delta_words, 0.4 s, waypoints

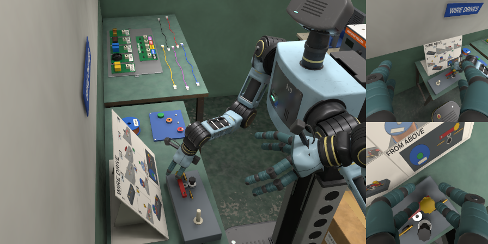R -16 963 914, -34 93 14, 39 0 92, 38, tips 18 -27 131, 19 27 131, -19 22 129, -19 -22 129. L 175 546 545, -81 51 30, 29 -10 95, 112, tips 19 66 131, 19 -66 131, -19 -66 131, -19 66 131. Base. Camera 1056, 1 62 78, 100 -1 0

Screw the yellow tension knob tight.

R left 1 near 4 ccw 15 close 1t500500500i500500500m500505502r500496502 L right 0 tipaway 0 B500500500
